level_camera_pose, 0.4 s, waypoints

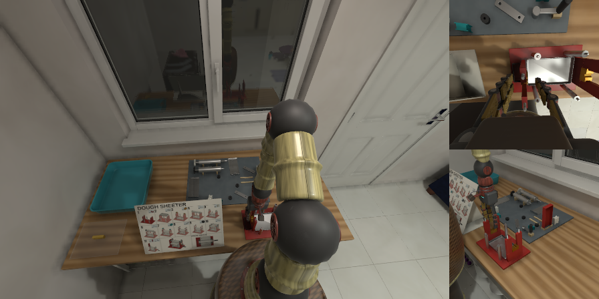R 158 960 392, 0 100 0, 100 0 8, 54. Base. Camera 1089, 0 74 67, 100 0 0
R540740348500600500600500508054 B500500500

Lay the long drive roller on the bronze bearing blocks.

R536719354499600500599500517054
